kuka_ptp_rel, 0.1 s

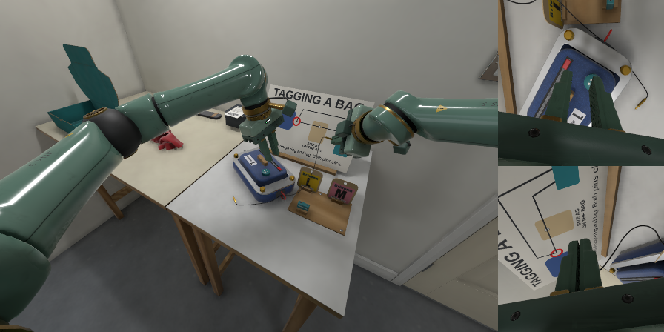R joints 127 13 -123 77 -107 36 148, 729 -13 164, 66 35 -67, -70 -3 -71, 1. L joints 101 33 -74 79 126 -105 -34, 627 146 138, 9 -31 -95, -91 36 -21, 21. Torso joints 204. Base. Head 23 39. Camera 206 34 447, 71 31 -63, 40 -92 0

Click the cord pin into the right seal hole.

R: PTP_REL {A1 -2.14, A2 2.67, A3 3.89, A4 3.81, A5 -5.11, A6 1.74, A7 4.85}
R: GRIP(0.4)
L: PTP_REL {A1 -1.65, A2 2.40, A3 1.76, A4 4.45, A5 -0.57, A6 4.99, A7 3.44}
L: GRIP(18.7)
